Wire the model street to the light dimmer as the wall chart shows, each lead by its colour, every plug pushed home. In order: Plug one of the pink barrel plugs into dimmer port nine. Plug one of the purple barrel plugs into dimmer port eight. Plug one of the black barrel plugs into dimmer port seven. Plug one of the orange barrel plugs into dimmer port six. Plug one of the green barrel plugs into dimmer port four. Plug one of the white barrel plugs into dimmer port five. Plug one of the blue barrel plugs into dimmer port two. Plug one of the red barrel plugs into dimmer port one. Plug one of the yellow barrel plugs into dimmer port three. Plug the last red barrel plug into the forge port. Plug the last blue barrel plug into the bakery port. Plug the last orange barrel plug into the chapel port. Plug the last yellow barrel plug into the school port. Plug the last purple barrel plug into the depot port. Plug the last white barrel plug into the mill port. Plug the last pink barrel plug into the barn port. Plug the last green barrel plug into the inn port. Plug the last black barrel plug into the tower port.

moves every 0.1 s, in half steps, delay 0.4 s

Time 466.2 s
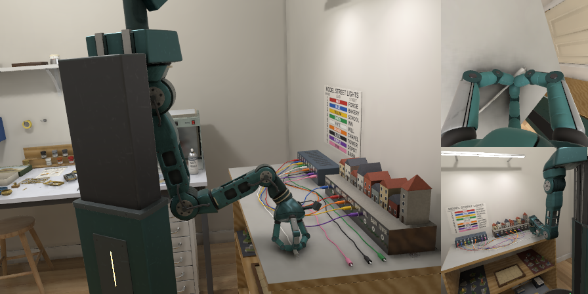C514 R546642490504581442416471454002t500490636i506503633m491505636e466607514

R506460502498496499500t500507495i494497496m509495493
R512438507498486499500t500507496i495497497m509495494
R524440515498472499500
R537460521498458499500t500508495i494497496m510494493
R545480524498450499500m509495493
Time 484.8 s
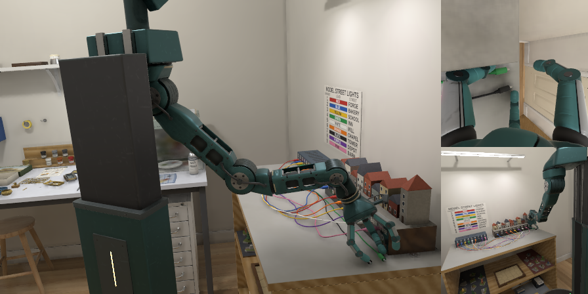C514 R601635472531576443456459420076t500454653i540523653m460523652e510585503

R498458519506506499500t500511490i490494491m509495491
R504466531508510496500i491495496m509495496
R505484539512512494500i492495499m509495499
R504496541512510494500t500502500i490494500m511494500
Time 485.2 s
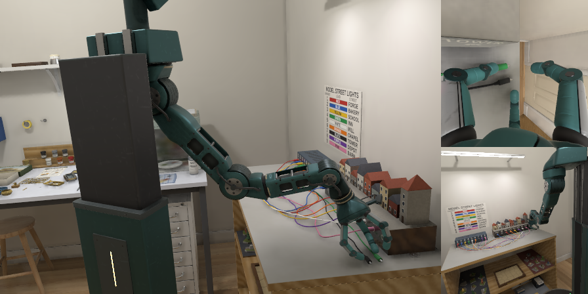C514 R596634472532576444456459420064t500460649i535520648m465520648e505589503

R502496537511510496500t500503500i495497500m505497500
R500498523t500505500i495497500m505497500
Rt500509500i496498499m503498499
Rt500500499i498499499m502499499
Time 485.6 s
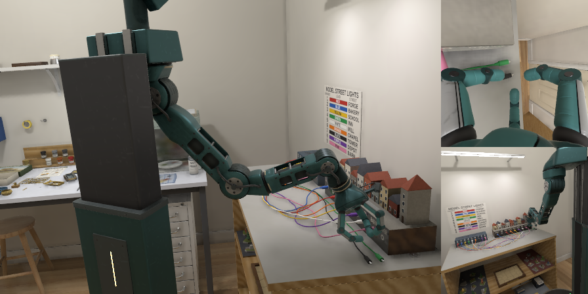C514 R596627478530579447450466421035t500473637i522513637m478513637e506589505

Rt500503498i493496496m506496496
Rt500503500i499499500m501499500
hold
Rt500504501
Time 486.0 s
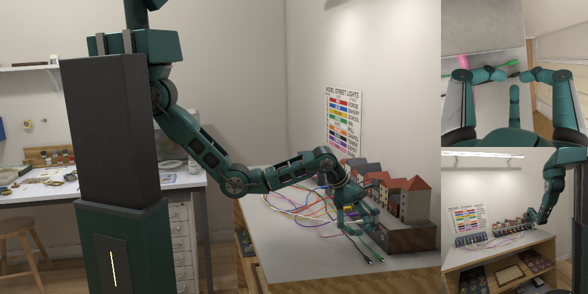C514 R596627483529581449446470421021t500478637i515509637m485509637e506589507

Rt500502499i497499499m503498499
Rt500505497i493496495m507496495
Rt500501500i501501500m499501500
Rm497502502
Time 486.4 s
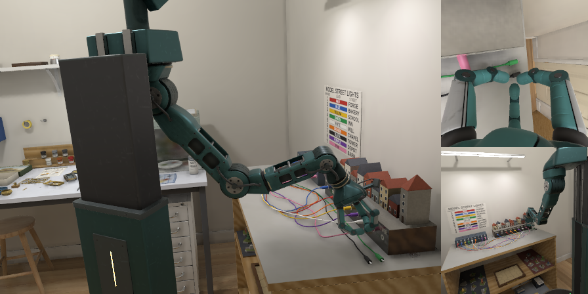C514 R596627483529581449446470421014t500482636i512507636m488507636e506589507

hold
hold
R501492496497500500500t500497501i503502501m497502501
R500486490493500502500t500492500i507504500m492505500
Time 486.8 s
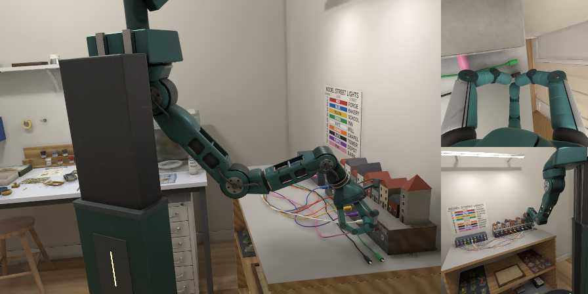C514 R596627483529581449446470421006t500486635i509505634m491505633e506589507

R498476486491500506500t500487501i512507501m488507500
R498472483487500508500t500484503i515509504m485509504
R499476484488500506500t500485508i515509510m484509510
R498482489492500504500t500482515i512507513m488507513
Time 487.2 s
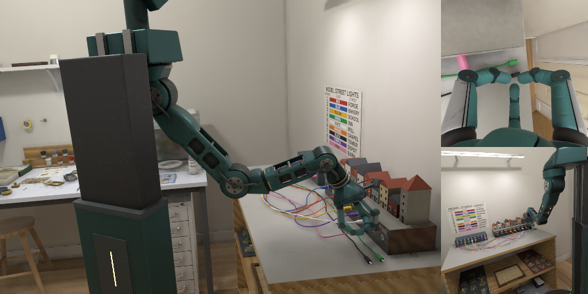C514 R596627483529581449446470421014t500485636i513508636m487507636e506589507

R499490494i508505510m492505510
R500496500497500500500t500492507i507504507m493504507
hold
hold
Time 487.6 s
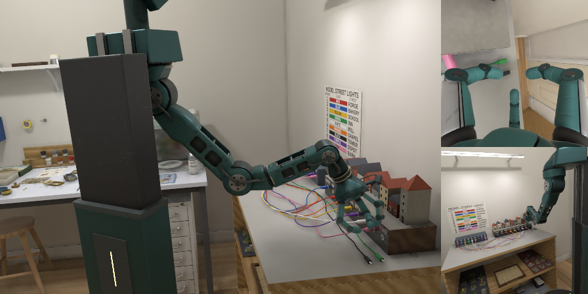C514 R596621479527578443447462424044t500469639i526515639m474515639e508587507

hold
hold
hold
hold
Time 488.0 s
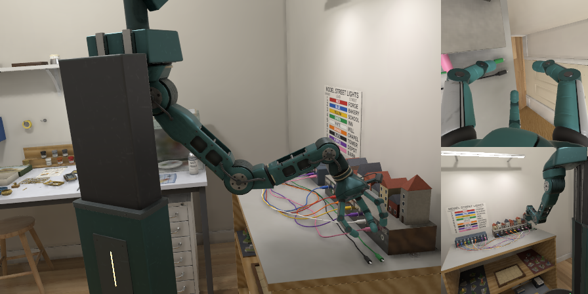C514 R596620478526576440448459425075t500454653i539523652m460523652e509587507

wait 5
R503512492
R506524485
R510538477
R509548474
R507548480
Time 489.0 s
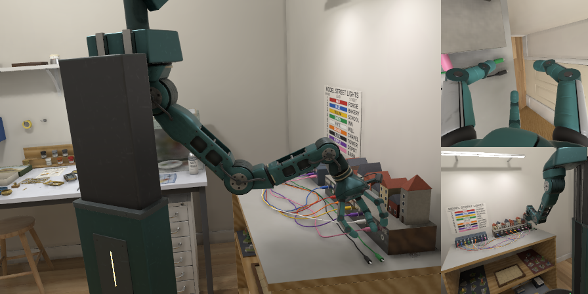C514 R596620478526576440448459425076t500454652i540523652m460523653e509587507

R506540489
R502530494
R498522499
R487514500
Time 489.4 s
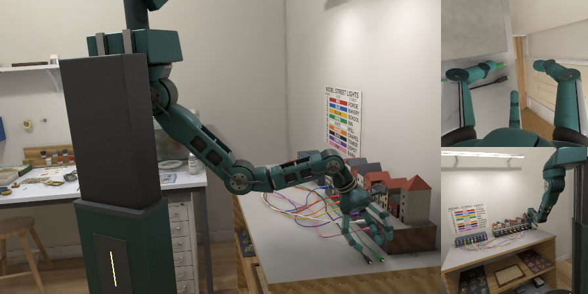C514 R598629473525576440448459426076t500454652i540523652m460523653e509586505

R480502500t500503499i498499499m503499499
R478490499t500507493i493496492m507496492
R486474499t500511488i490494487m510494487
R496464509503500500500t500512486i489494486m510494486
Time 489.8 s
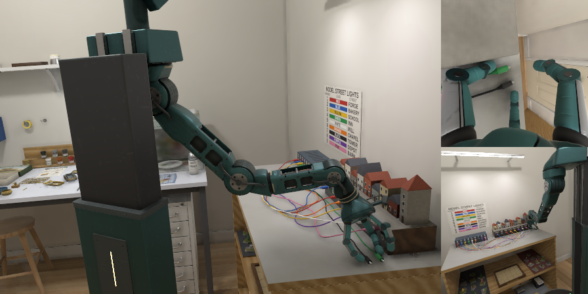C514 R598635472526576440448459425076t500454652i540523652m460523653e509586504

R503466522507500498500t500511491i491495491m509495491
R506476532511500496500i491495496m509495496
R506488535512502494500i492495499m509495499
R506496535511502496500t500502499i489494499m510494499
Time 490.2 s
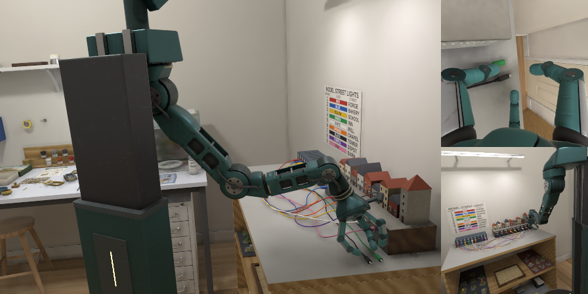C514 R595631472526576441448459425055t500464643i531518643m469518643e506589504

R506496532508500496500t500503499i495497499m505497499
R504496518505500496500t500505500i495497500m505497500
R501500506t500509500i497498500m504498500
Rt500500499i499499499m502499499
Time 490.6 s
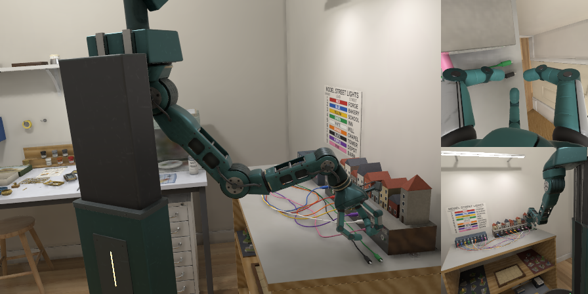C514 R596627479528580446446467423034t500473637i521512637m479512637e506589506

Rt500503497i494496496m506496496
Rt500503500i499499500m501499500
hold
Rt500504502
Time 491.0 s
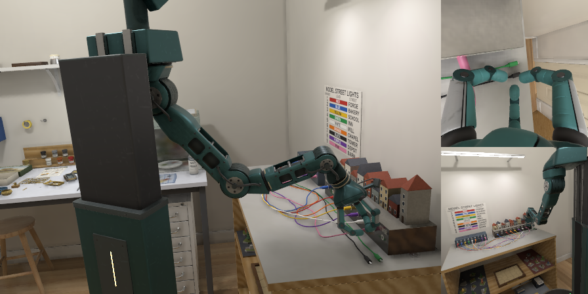C514 R597627483529581449445471422020t500480637i515509637m485509637e506589507

Rt500501499i498499499m502499499
Rt500504497i493496495m507496495
Rt500501500i500500501m499500500
hold
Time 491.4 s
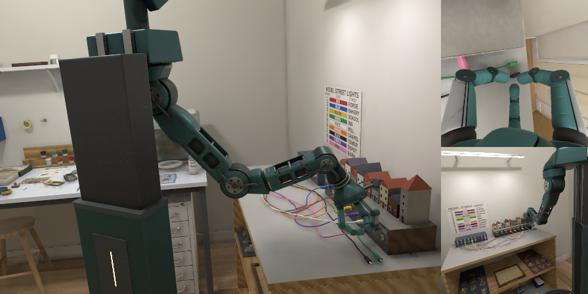C514 R597627483529581449445471422015t500482636i512507635m488507636e506589507

hold
R498492496497500500500t500497501i505503501m496503502
R497484490493500502500t500492501i508505500m492505501
R495476486490498507500t500486502i512507500m488507501
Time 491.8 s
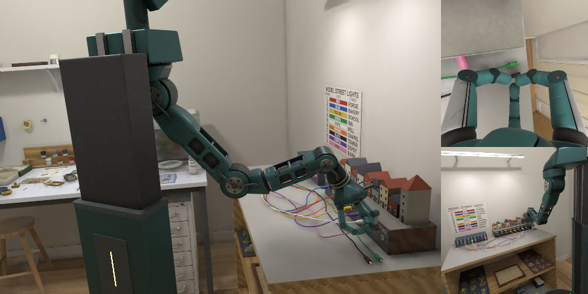C514 R597627483529581449445471422009t500485635i510506635m490506634e506589507

R495472484487498508500t500485502i515509503m485509503
R495476486488500506500t500486507i516509510m484509510
R496482489492500504500t500483514i513507513m488507513
R498490493496500502500m492504510
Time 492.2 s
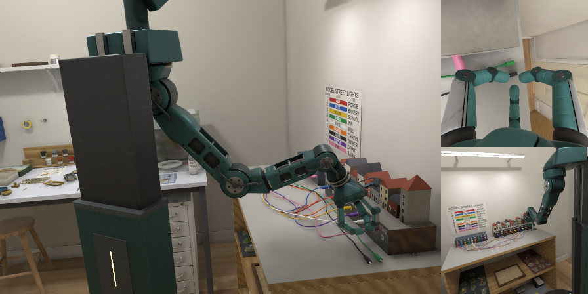C514 R596625481528580446446467423023t500479637i517510636m483510637e506589507

Ri507504507m493504507
hold
Rt500499500
Rt500499500
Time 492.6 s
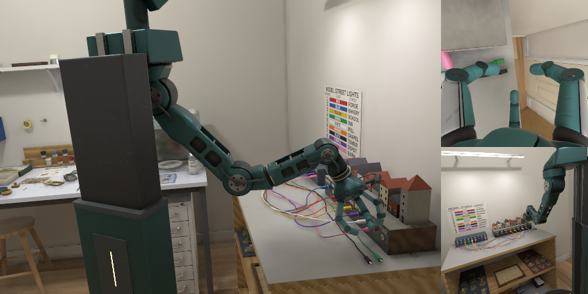C514 R595620478526577441448460425060t500462645i533519645m466519646e508587507

hold
hold
hold
hold
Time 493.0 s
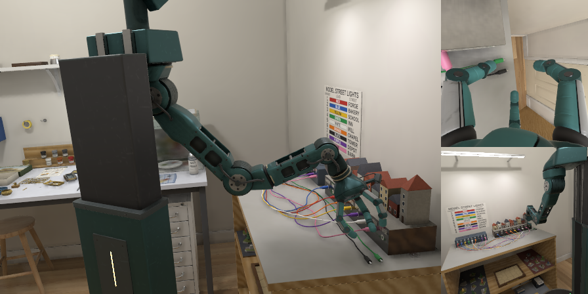C514 R595620478526576441448459425076t500454652i540523652m459523653e508587507

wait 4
R502510494
R505524486
R508538479
R511548473
R507548478
R504540488
R501530496
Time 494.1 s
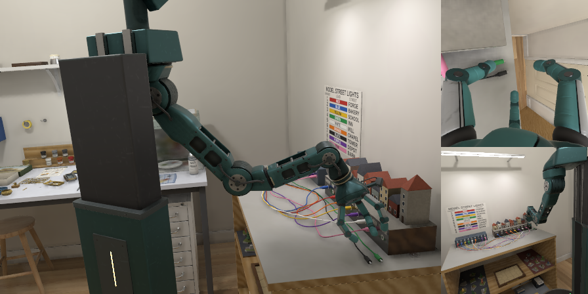C514 R596623476526576441448459425076t500454652i540523652m459523653e508587506

R497522500
R490514500
R483502500t500503499i498499500m502499500
R483486500t500507492i493496492m507496492
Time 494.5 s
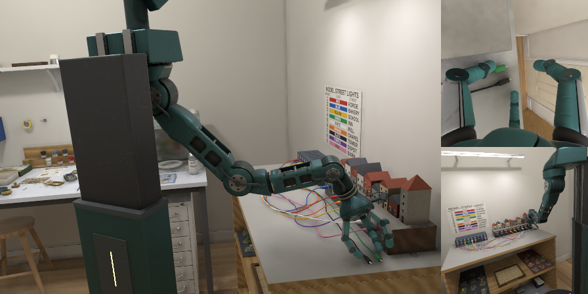C514 R597633472525576441448459425076t500454652i540523652m459523653e509587504

R492468501t500511488i490494487m510494487
R499462512503500500500t500512486i489494485m511494485
R503468525507500498500t500511491i490494491m510494491
R506480532509502494500i491495496m510495496
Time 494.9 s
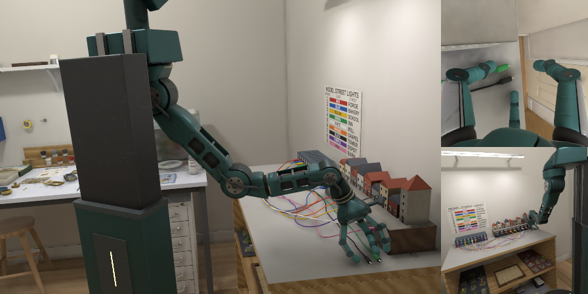C514 R595635472526576441448459425074t500456652i540523652m460523652e507588504

R506490535512502494500i491495499m509495499
R505496534511500496500t500502500i489494499m510494499
R505498529508500496500t500503500i495497500m505497500
R502500517t500505500i495497500m505497500
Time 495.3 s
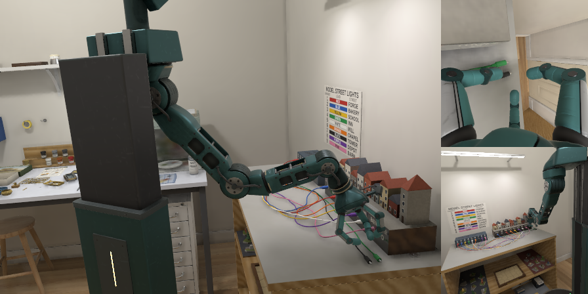C514 R595628476527578443447463424043t500471637i526515637m474515637e506589505

Rt500509500i497498500m504498500
Rt500501499i498499499m502499499
Rt500503497i494496496m506496496
Rt500503500i499499500m501500500
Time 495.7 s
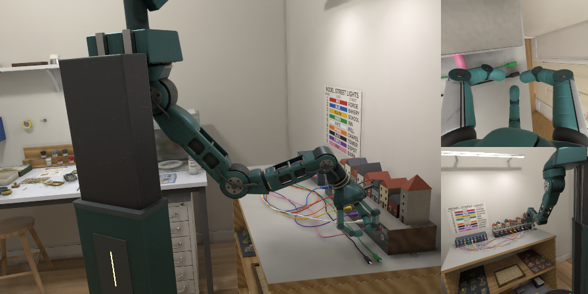C514 R596627482529581449446470422026t500474637i516509637m483510637e506589506

hold
Rt500504502
Rt500502499i497499499m503498499
Rt500502500i501500500m499500500
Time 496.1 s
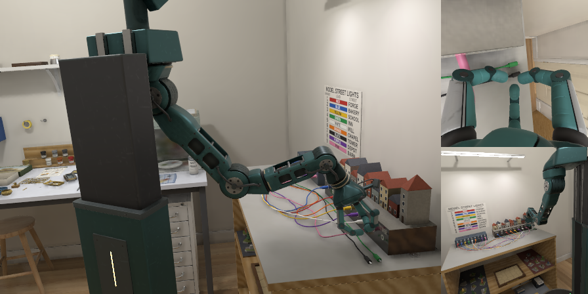C514 R596627483529581449446470422016t500479635i512507635m488507635e506589507

hold
Ri502501501
hold
hold
R506510495
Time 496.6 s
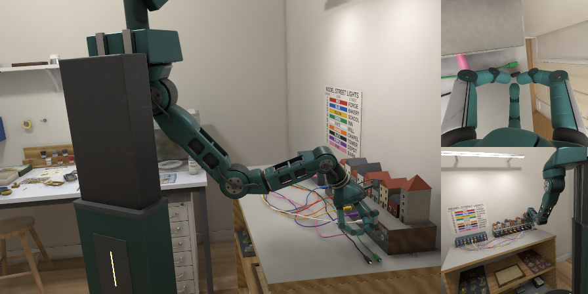C514 R596627482529581449446470422012t500484636i512507636m488507636e506589507

R512524487501502498500
R517538480
R520546477500502500500
R514546481500502500500
R508540489500502500500
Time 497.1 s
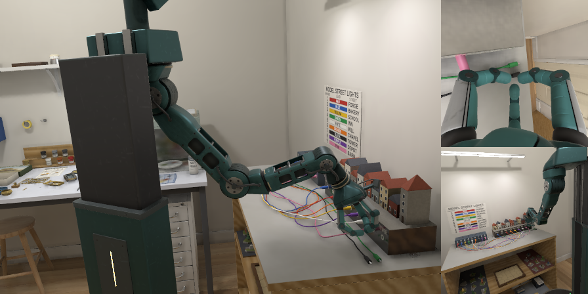C514 R597628482529581449446470422014t500485637i513508636m487508636e506589506

R502532497
R500522500
R499514502
R500512500
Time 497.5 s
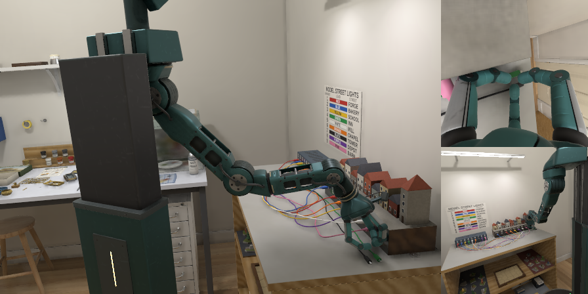C514 R600636478528581449444470423014t500485637i513508636m487508636e509586504

Rm498501503
Rm497502504
Rt500505500i496498500m501499503
Rm502499502
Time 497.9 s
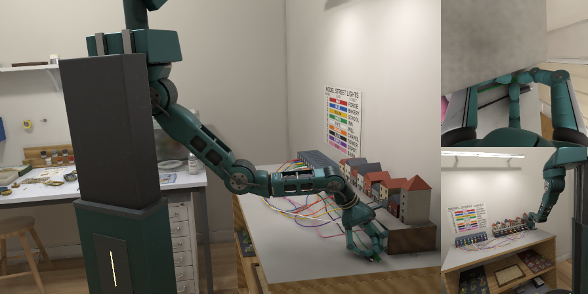C514 R601641478528581448443470423012t500485637i513508636m489507634e510585504

R500510497t500505500i496497500m502499502
Rt500500499i495497500m498501502
Rt500502499i499499500m499500501
Rt500505496i496497496m503498498
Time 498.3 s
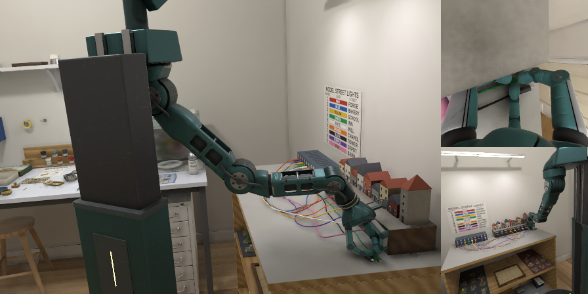C514 R601641478528581448444470423012t500485636i513508636m489506635e510585504

Rt500505497
Rm504498498
Rt500505496i497498498m504498498
Rt500506496m505497498
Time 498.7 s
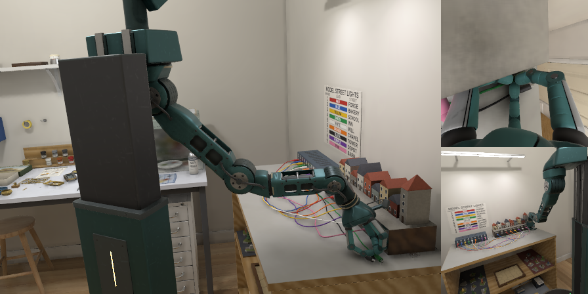C514 R601641478528581448443470423005t500488637i509505637m491505635e510585504

Ri496498498
Rt500507495m506497497
R498498499i496497497m507496497
R498486499
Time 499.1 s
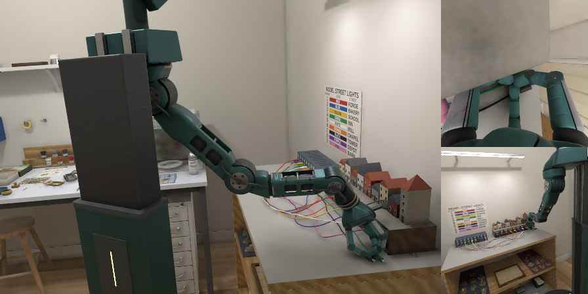C514 R601642478528581448443470423002t500489637i506504634m491505634e510585504

R491470498t500509494i494497496m508495496
R480454497
R468452499t500506496i497499499m505497498
R467462497t500506496i495497497m506497497
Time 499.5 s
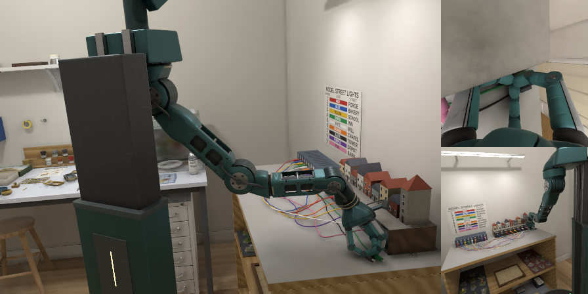C514 R601641477528581448444470423001t500489637i505503634m492505634e510586504

R476476499t500506496i494496496m507496496
R490490500t500507495i492496494m508495494
Rt500508494i491495493m509495493
Rt500509494i489494492m511494492
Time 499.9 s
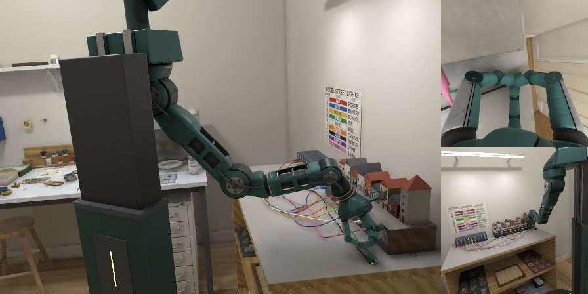C514 R597633477528581449444471423000t500492636i506503635m493504635e506589504

Rt500509493i489494491m511494491
R500506497502500501500t500508494i490494492m510494492
R502520494508498503500t500501497i497498497m503498496
R503536490511498506500t500494500i505503501m495503500
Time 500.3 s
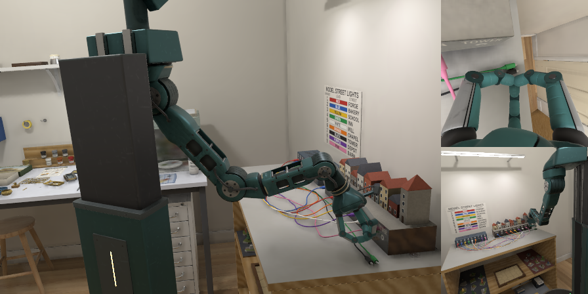C514 R594630477528581449444471423000t500492636i506503635m493504635e504591504

R503546490509498504500t500491500i508505501m493504501
R500544493508498503500t500493501
R501536498
R500522500i502501501
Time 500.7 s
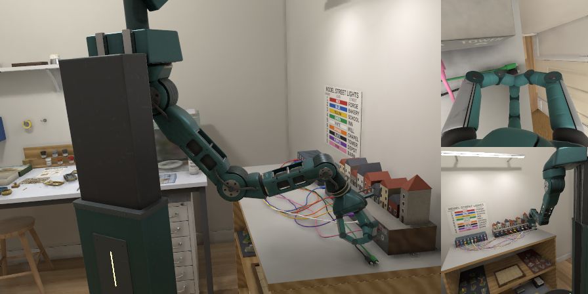C514 R594632476527583451444472422000t500492636i506503635m493504635e504590503

R499512502t500501500
hold
Ri499500500
Rt500502501i498499500m502499501
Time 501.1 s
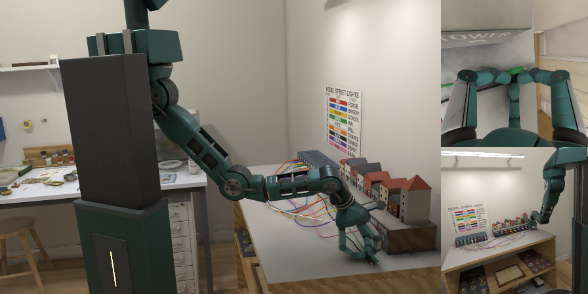C514 R594641475526586455446474420014t500484636i513508636m487508636e506589501

Rt500504501i496498500m504498501
Ri496498500m504498500
Rt500505500i499500500m500500499
Rt500505500m500500499
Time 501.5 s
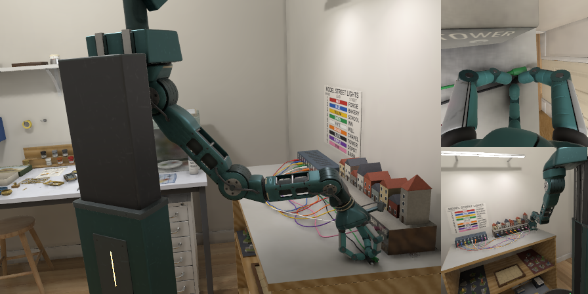C514 R594642475526586456446475420014t500485636i514508636m487508636e506589501

Rt500501498i497498498m504498497
Rt500502497i494497496m507496496
hold
Rt500503498i495497498
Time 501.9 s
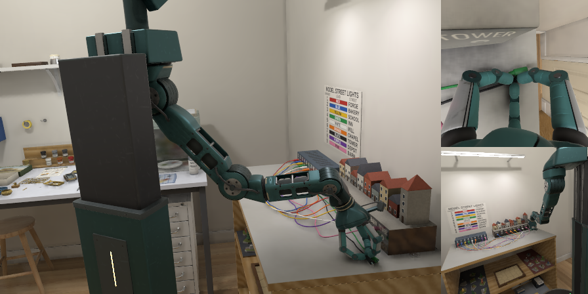C514 R594642475526586456446475420010t500488637i512507637m488507638e506589501

hold
Rt500503498i498499500m505497497
Rt500504498i498499499m506497497
R498500499t500505497i497499499m507496496
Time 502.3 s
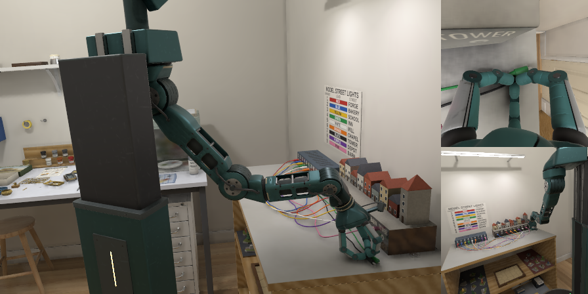C514 R594642475526586455446475420006t500490636i509505634m490506636e506589501

R496494499
R486490499500504500500t500506496i496498497m508495494
R473490499500510500500t500507496i495497497m509495494
R463494499500514500500m509495493
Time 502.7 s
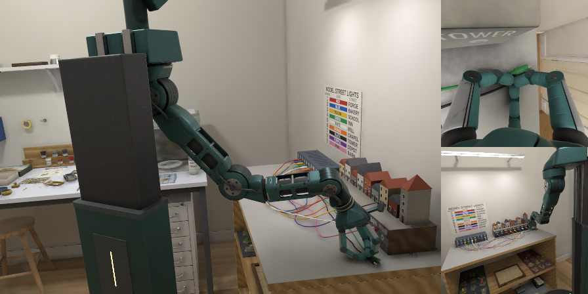C514 R594642475526586455446475420002t500490636i506504633m490506636e506589501

R459498501500514500500
R458500503499516502500i495497496m510494493
R462500501499516502500
R473506499500510500500
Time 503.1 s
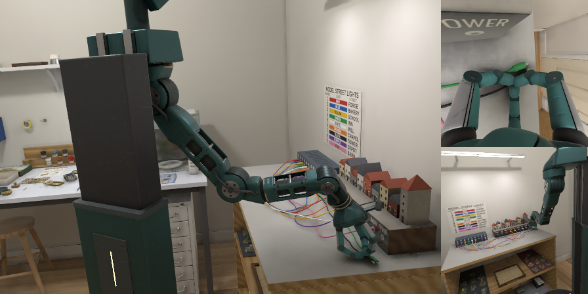C514 R591641475524586455443475422001t500491636i506503633m491505636e503591502

R484510501500506500500t500507495
R493508500t500504497i498499498m506496495
Rt500499499i503502501m500500498
Rt500495500i507504502m496502499
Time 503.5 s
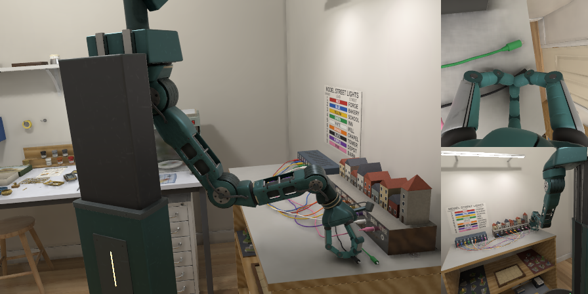C514 R582640475518586452435474429001t500491636i506503634m491505637e496596504

Rt500494500i507504503m495503500
Rt500495501i506504503
Rt500498500i503502501
hold
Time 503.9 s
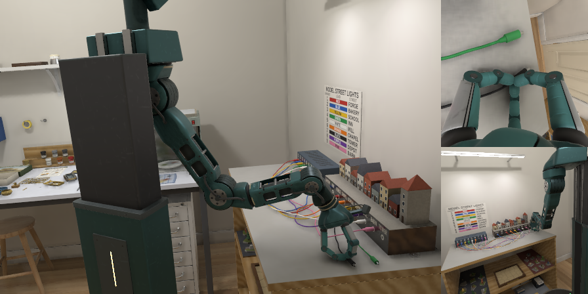C514 R580642475517586452433474430001t500490636i506504634m491505637e494597504

R500498500
R500486500
R502468501
R512452504498498499500i499500500
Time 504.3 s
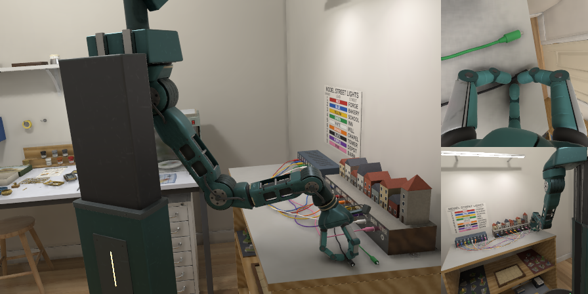C514 R580642475517586452433474430014t500485637i513508637m487508637e495597504

R526444509496494499500
R548454519492490497500
R565468527491488496500
R559480525490490497500
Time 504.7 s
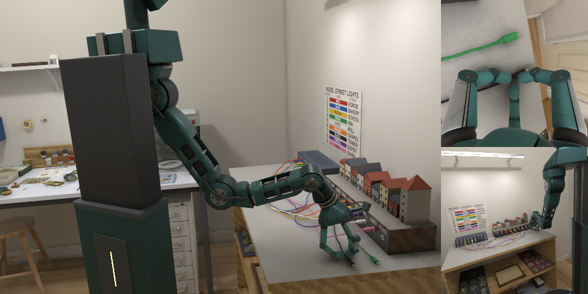C514 R580640475517586452433474430015t500485636i514508636m486508637e495596504

R544484518492492497500
R523492510
hold
hold
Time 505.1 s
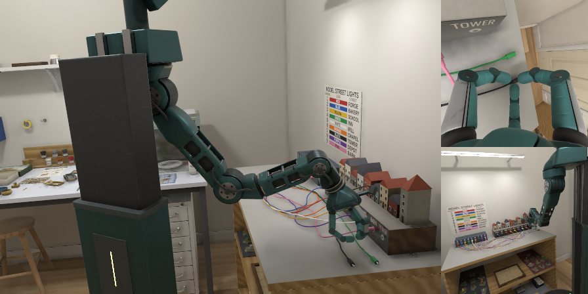C514 R590629479522583449437472427014t500485636i513508636m486508637e503592506

hold
hold
R500512493
R504524485500502500500
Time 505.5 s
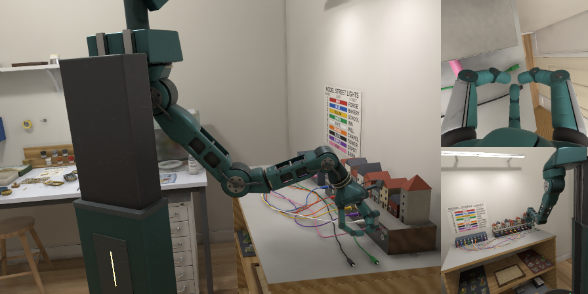C514 R596627481525581447439470426014t500484636i513508636m486508637e507588507

R507538475500504500500
R509546472500506500500
R506548479
R504540488500502500500
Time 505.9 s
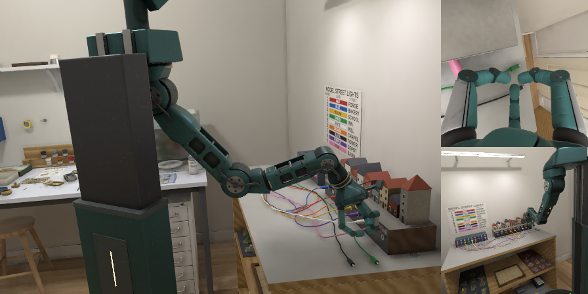C514 R596628480525581447439471426014t500484636i513508636m486508637e507589506

R499532494
R498522499
R499514502
R500508500
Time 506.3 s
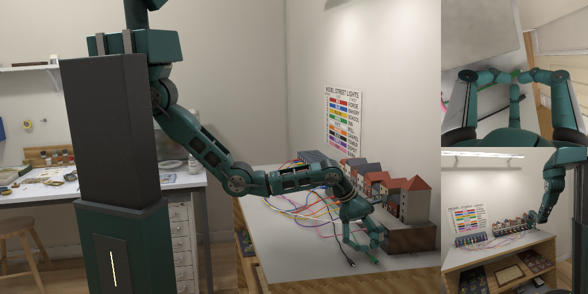C514 R597636476523581446437470428014t500484636i513508636m486508637e508587504

hold
hold
Rt500503500i498499500m502499500
Rt500505500i496498500m504498500
